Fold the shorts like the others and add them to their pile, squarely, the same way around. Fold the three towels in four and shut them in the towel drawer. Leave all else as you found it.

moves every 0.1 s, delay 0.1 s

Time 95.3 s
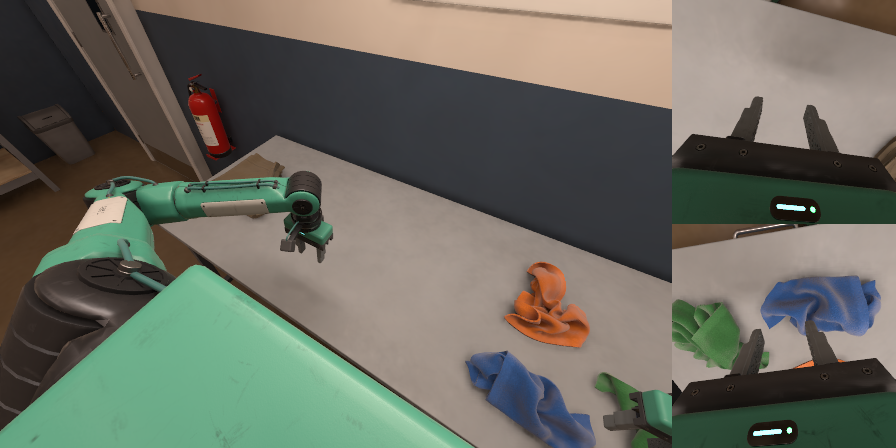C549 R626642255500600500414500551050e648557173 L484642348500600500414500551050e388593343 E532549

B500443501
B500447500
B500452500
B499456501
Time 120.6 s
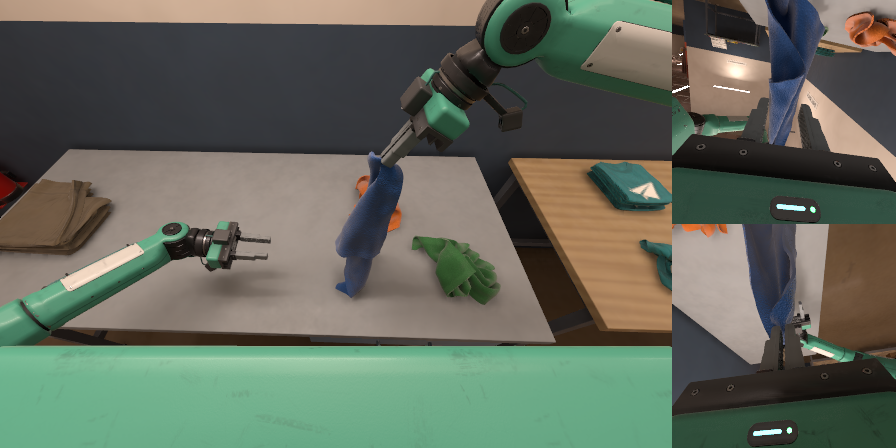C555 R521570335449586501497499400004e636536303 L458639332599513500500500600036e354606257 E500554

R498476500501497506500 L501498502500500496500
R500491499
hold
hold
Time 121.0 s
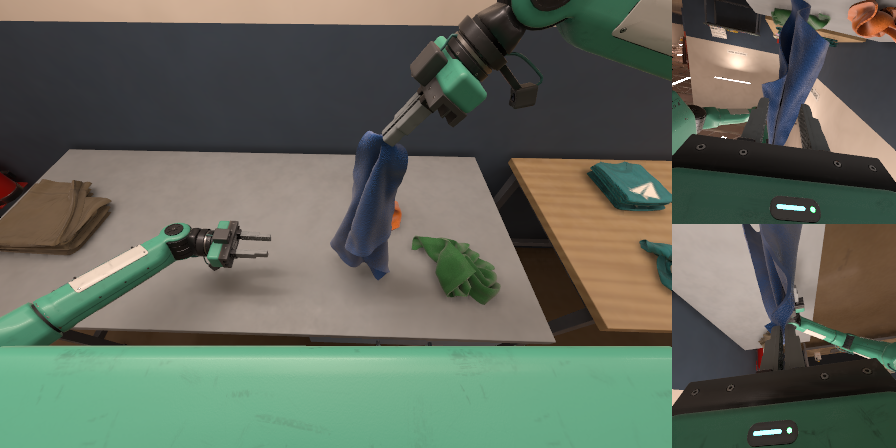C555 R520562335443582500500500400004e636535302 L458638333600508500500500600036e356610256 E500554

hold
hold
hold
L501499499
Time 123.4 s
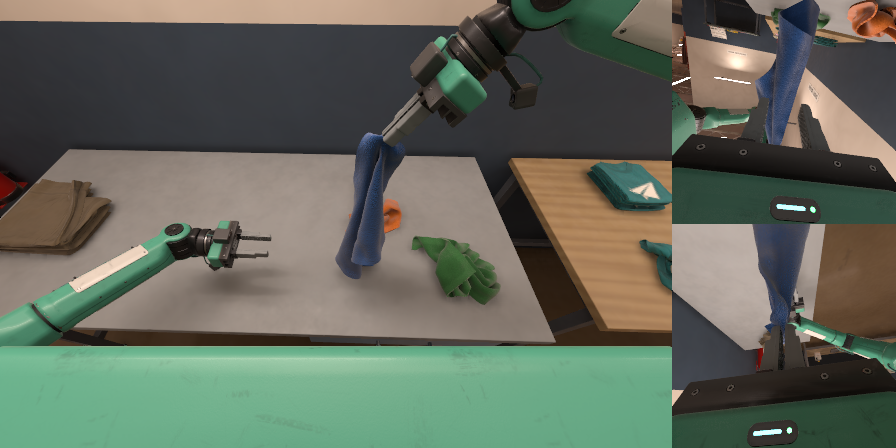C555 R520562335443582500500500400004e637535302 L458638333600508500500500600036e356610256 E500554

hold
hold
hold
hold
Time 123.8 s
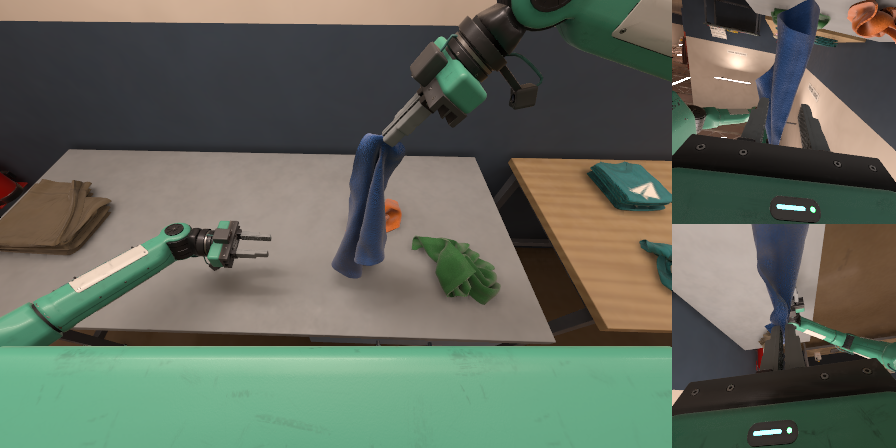C555 R520562335443582500500500400004e637535302 L458638333600508500500500600036e356610256 E500554

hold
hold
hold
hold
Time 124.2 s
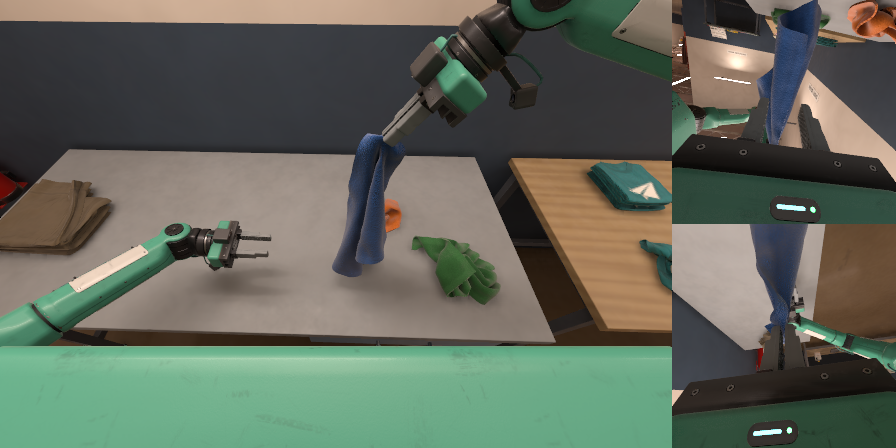C555 R520562335443582500500500400004e637535302 L458638333600508500500500600036e356610256 E500554

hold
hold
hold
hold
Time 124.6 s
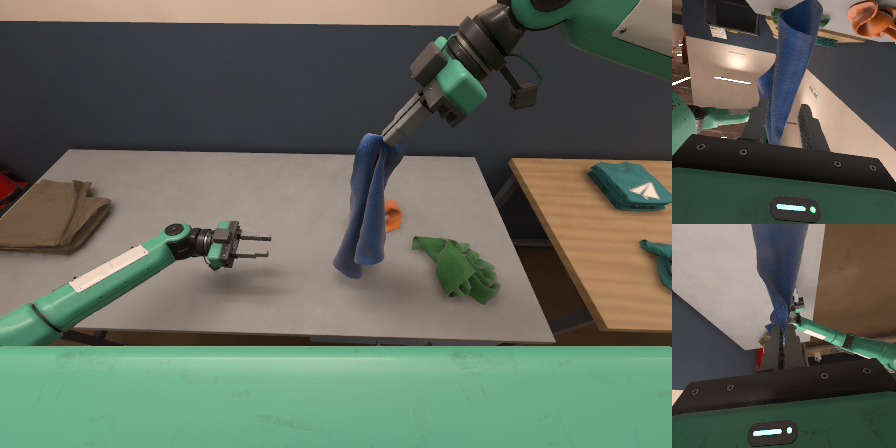C555 R520562335443582500500500400004e637535302 L458638333600508500500500600036e356610256 E500554

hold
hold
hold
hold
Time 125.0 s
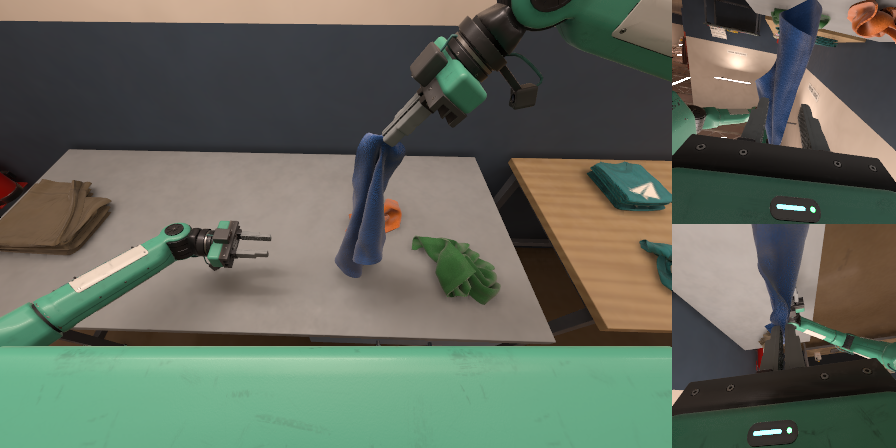C555 R520562335443582500500500400004e637535302 L458638333600508500500500600036e356610256 E500554

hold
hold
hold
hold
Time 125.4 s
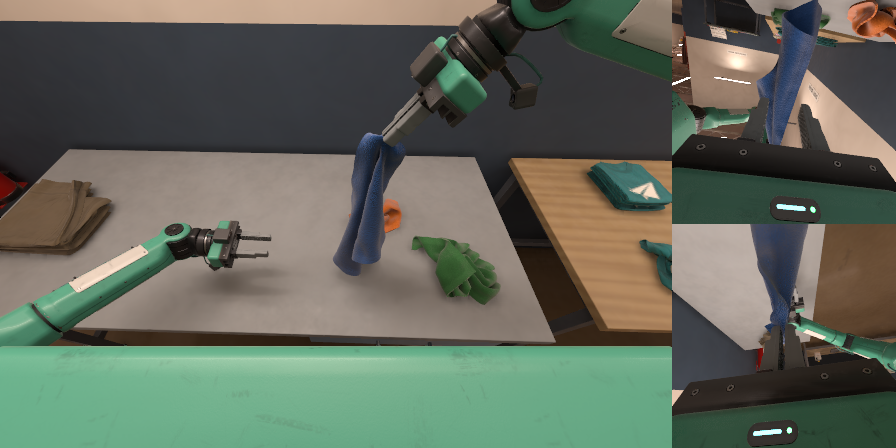C555 R520562335443582500500500400004e637535302 L458638333600508500500500600036e356610256 E500554

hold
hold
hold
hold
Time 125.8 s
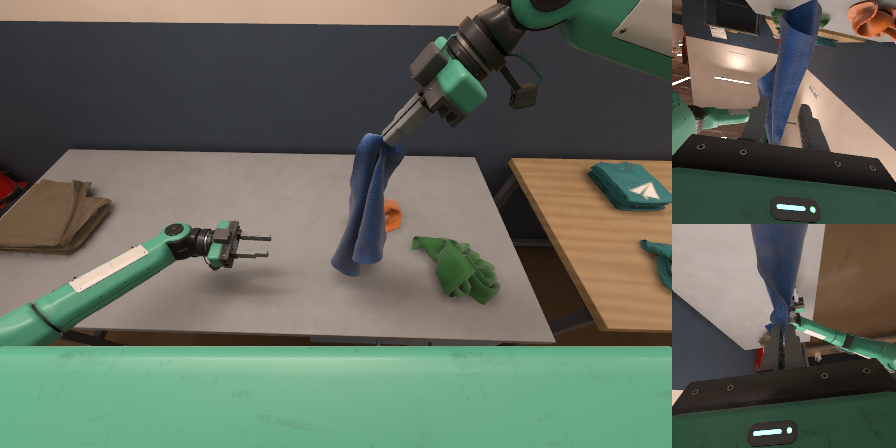C555 R520562335443582500500500400004e637535302 L458638333600508500500500600036e356610256 E500554

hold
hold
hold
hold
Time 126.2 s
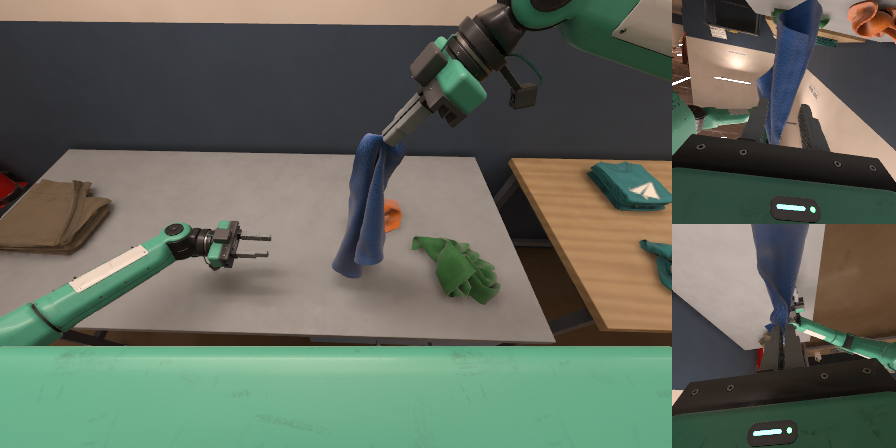C555 R520562335443582500500500400004e637535302 L458638333600508500500500600036e356610256 E500554

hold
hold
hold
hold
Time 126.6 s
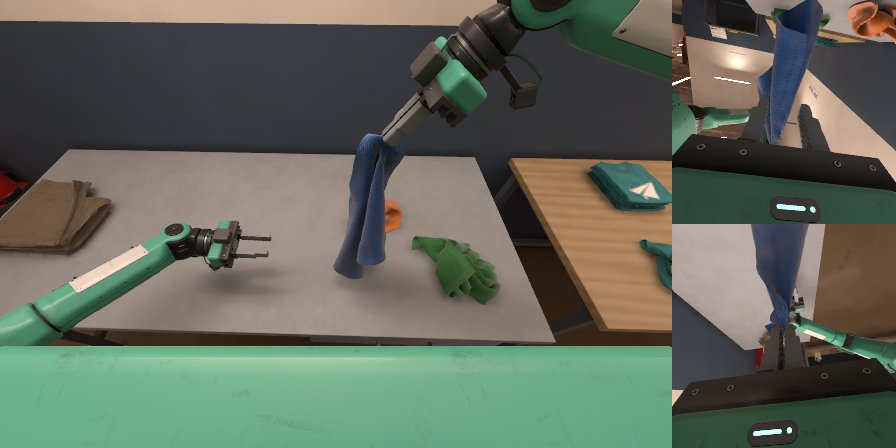C555 R520562335443582500500500400004e637535302 L458638333600508500500500600036e356610256 E500554

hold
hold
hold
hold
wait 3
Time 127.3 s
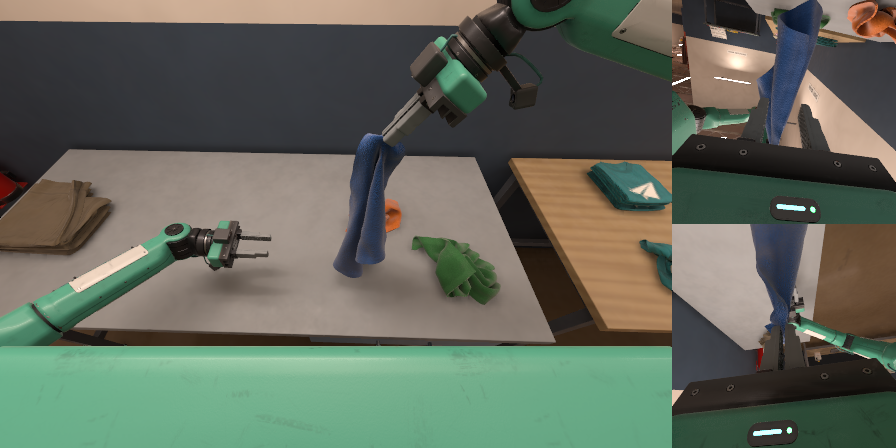C555 R520562335443582500500500400004e637535302 L458638333600508500500500600036e356610256 E500554

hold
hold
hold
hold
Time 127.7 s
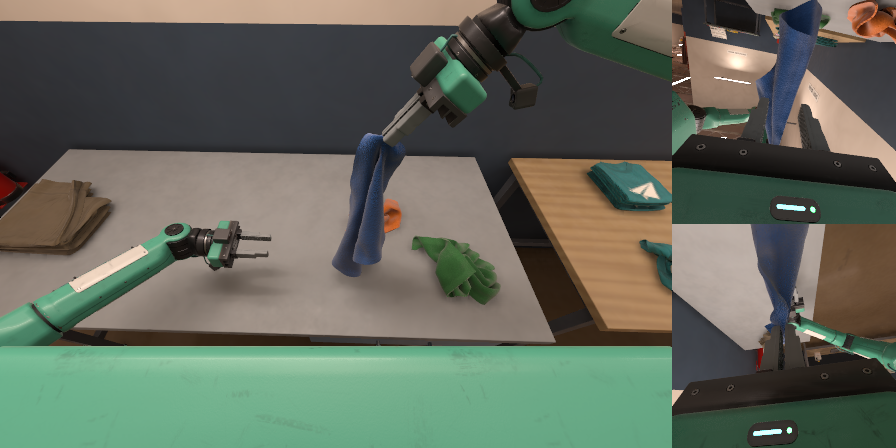C555 R520562335443582500500500400004e637535302 L458638333600508500500500600036e356610256 E500554

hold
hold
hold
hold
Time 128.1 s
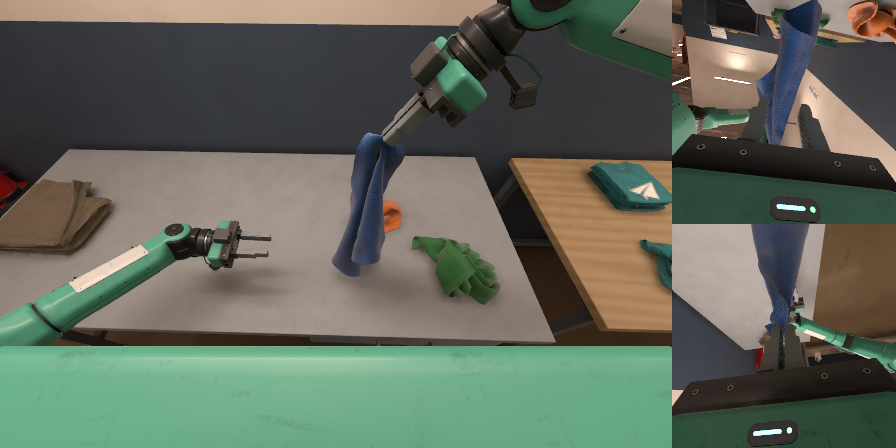C555 R520562335443582500500500400004e637535302 L458638333600508500500500600036e356610256 E500554

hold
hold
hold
R501497498502495499500
R501495498505491497500
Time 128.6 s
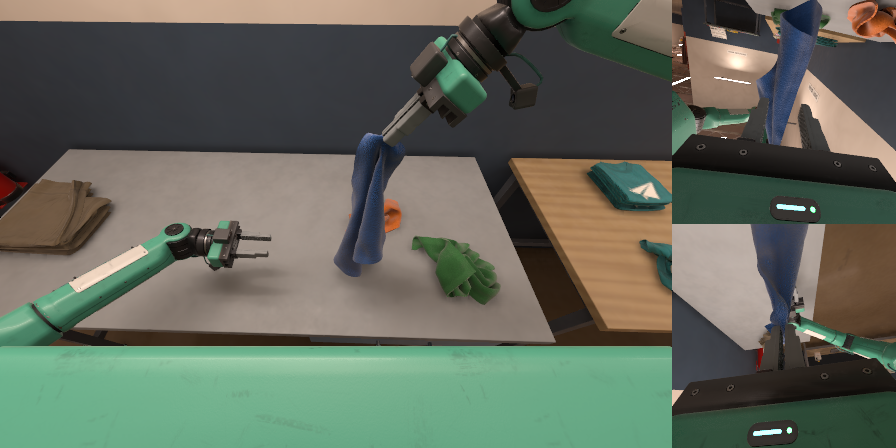C555 R521562335443582500501501400004e636535302 L458638333600508500500500600036e356610256 E500554

R501494499506489496500
R501495499506489496500
R501495498506489496500
R502495498506489497500
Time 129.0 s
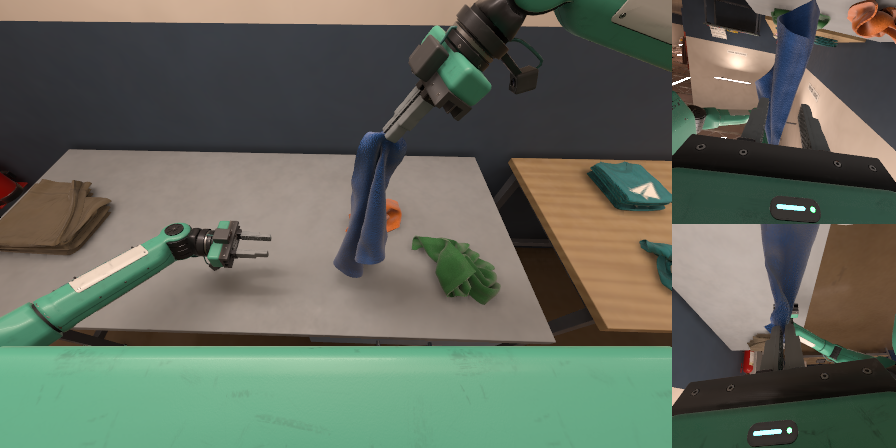C555 R521560335447585499515508401004e634534304 L458638333600508500500500600036e356610256 E500554

R502495498506490497500
R502495499506490496500
R502495499506489496500
R502496499505489496500e494495504
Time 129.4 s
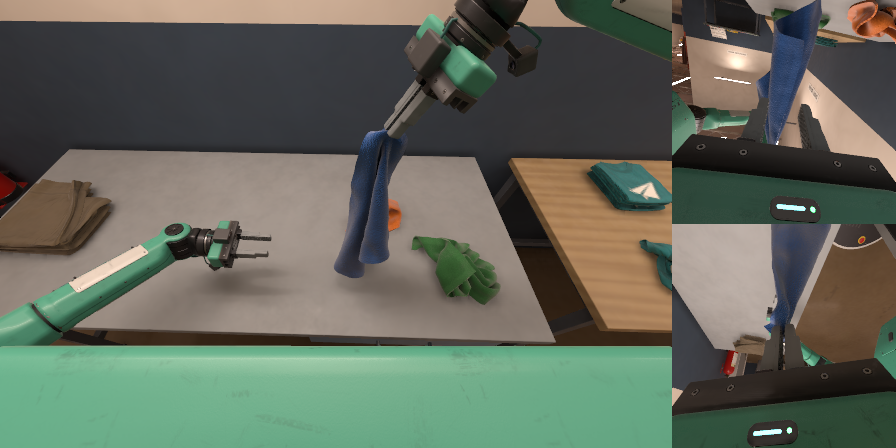C555 R521558335452588499530515406004e632533306 L458638333600508500500500600036e356610256 E500554

R502496499505489496500e495494503
R502496499506489496500
R502496498506489497500
R502497498506489497500
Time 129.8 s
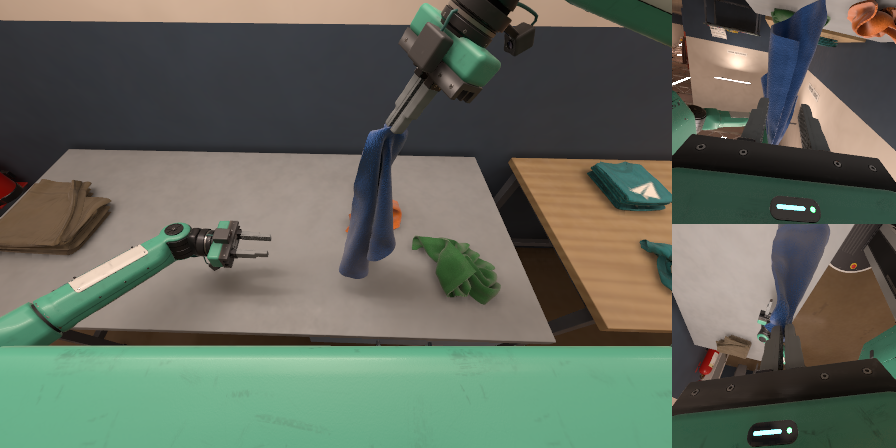C555 R522557335458591498547520414004e630531307 L458638333600508500500500600036e356610256 E500554

R503497499506489497500
R503497499505489497500
R502496499505489497500
R501497499504488497500
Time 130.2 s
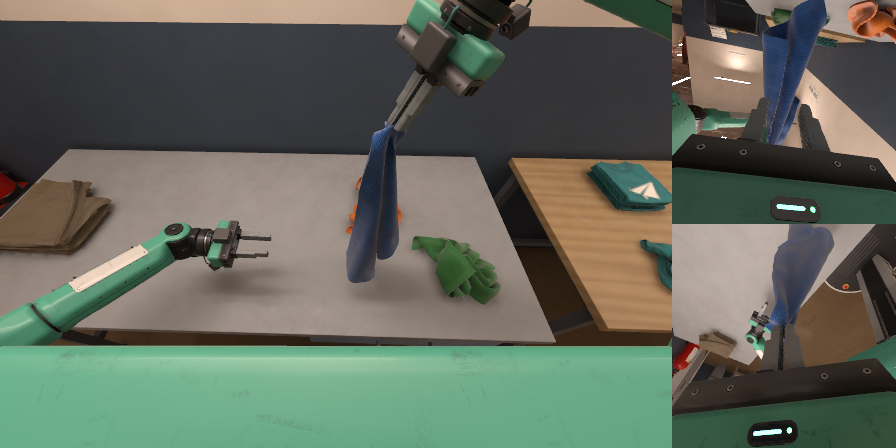C555 R523556335463593499563525426004e628530308 L458638333600508500500500600036e356610256 E500554

R502497498504488498500
R502497498504488498500
R503497498504488498500e497498502
R502497499504488498500
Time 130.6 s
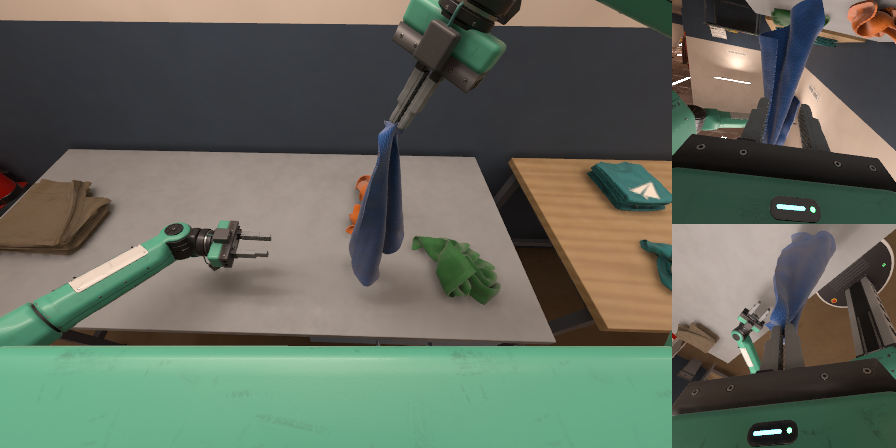C555 R523555335466594499576526440004e627530310 L458638333600508500500500600036e356610256 E500554

R502497499504488498500
R502498499504488498500
R502498499504488498500
R503498498504488498500
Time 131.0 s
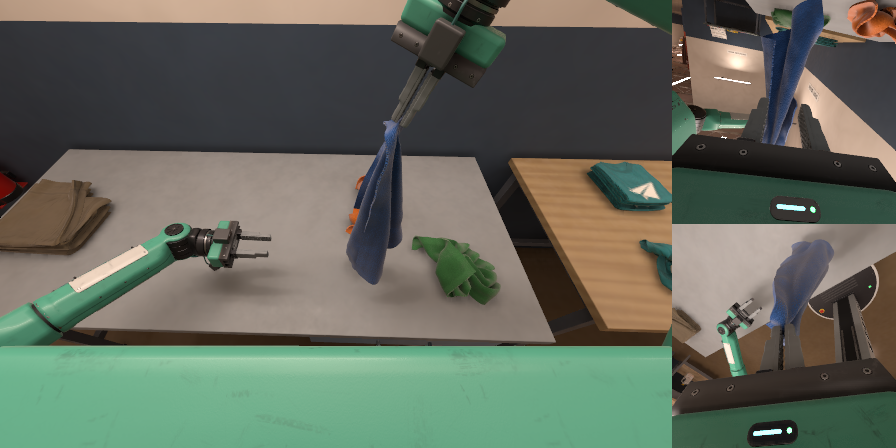C555 R524554335469595499585527454004e626530311 L458638333600508500500500600036e356610256 E500554

R503498498504488498500
R502498499504488498500
R502498499504488498500e497499502
R502498499504489498500
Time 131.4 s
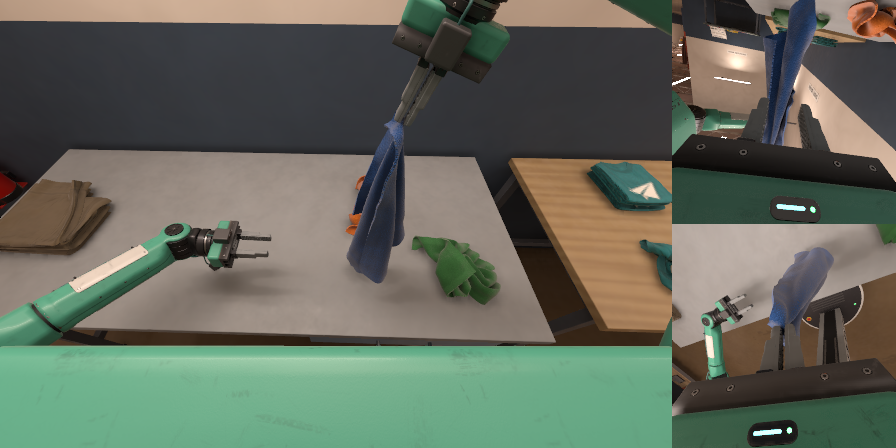C555 R525554335473596499592526472004e624531312 L458638333600508500500500600036e356610256 E500554

hold
R502499498501498500500
hold
hold
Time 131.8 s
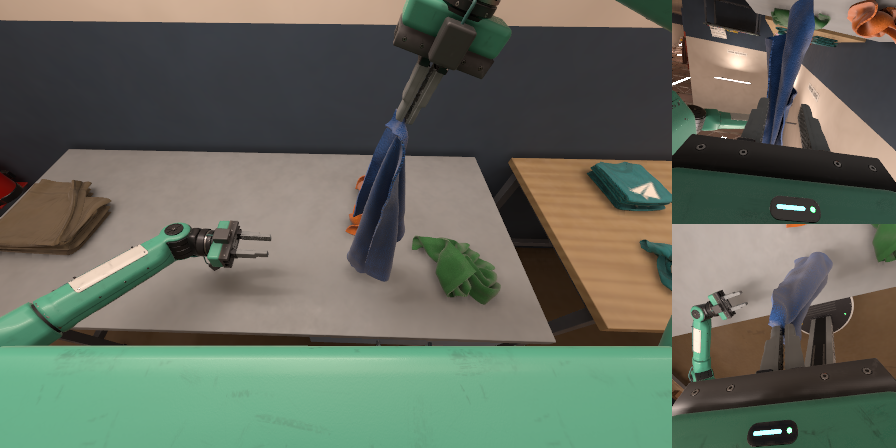C555 R525553335474597500595525483004e624530312 L458638333600508500500500600036e356610256 E500554

hold
R500499499
hold
hold
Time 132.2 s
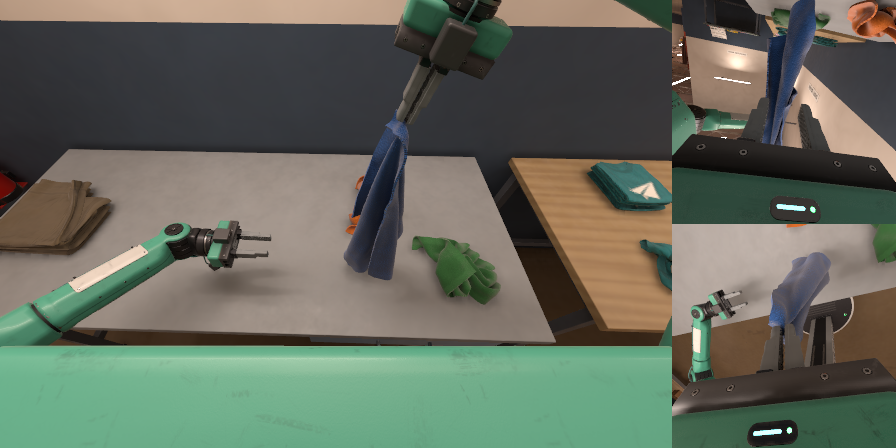C555 R525553335474597500595525482004e624530312 L458638333600508500500500600036e356610256 E500554

hold
hold
hold
hold
